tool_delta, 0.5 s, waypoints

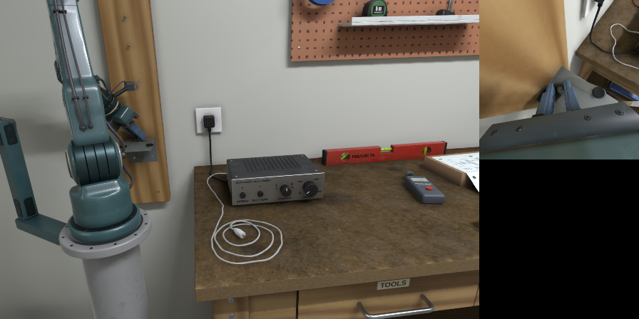R -319 272 1001, 38 77 52, 81 0 -58, 19. Camera 1271, -1 34 94, 100 3 0

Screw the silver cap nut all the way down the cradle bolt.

R501501500541500451500
